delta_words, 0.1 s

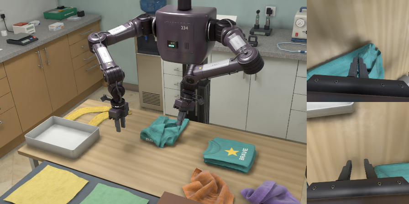R -208 888 1397, 0 100 0, 46 0 89, 32. L 85 902 1436, -30 91 -27, -67 -41 -62, 3. Base. Camera 985, -2 47 88, 100 5 0

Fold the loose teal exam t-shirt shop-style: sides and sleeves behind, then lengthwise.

R right 0 L right 1 down 1 away 2 cw 1 open 1 B500500500
